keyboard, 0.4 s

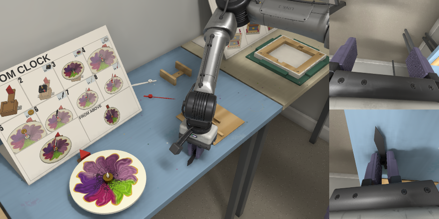R 98 779 660, 0 100 0, -87 0 50, 14. L 332 535 279, 0 100 0, -68 0 74, 94. Base. Camera 798, 0 68 73, 100 -1 0

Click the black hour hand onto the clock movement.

R> a29 r56 s15 e16 x14
